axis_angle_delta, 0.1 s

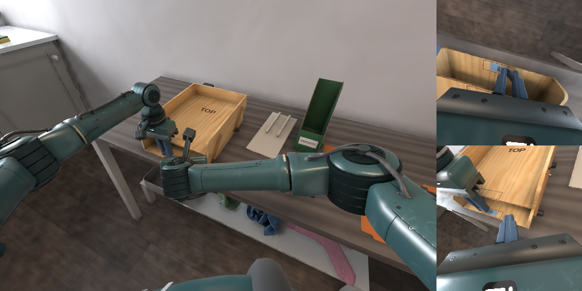R 502 188 67, 79 21 -58, 27 -96 1, 0. L 561 289 25, -3 -13 -99, 25 96 -13, 13. Base. Head 12 42. Camera 111 17 499, 73 15 -67, 21 -98 0

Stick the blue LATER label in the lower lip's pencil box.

right position: 0.9 1.1 -1.0
left position: -0.1 -0.6 -0.1
base: 0.0 0.0 0.0
